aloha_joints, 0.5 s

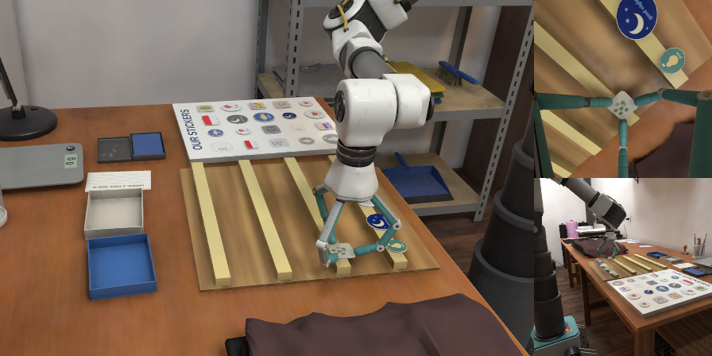R joints 50 13 -85 99 50 -92 -18, 448 85 1, 0 0 -100, -20 98 0, 39, tips 0 -26 167, 24 14 167, -22 13 167. Torso joints 412. Base. Camera 820 834 636, -26 -83 -50, -96 27 6
[0.876, 0.226, -1.484, 1.730, 0.873, -1.598, -0.312, 0.23, 0.000, -0.026, 0.167, 0.024, 0.014, 0.167, -0.022, 0.013, 0.167, 0.412, 0.000, 0.000, 0.000]

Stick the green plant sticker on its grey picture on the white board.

[0.889, 0.264, -1.462, 1.794, 0.895, -1.631, -0.305, 0.14, 0.000, -0.015, 0.162, 0.010, 0.006, 0.160, -0.010, 0.006, 0.161, 0.412, 0.000, 0.000, 0.000]
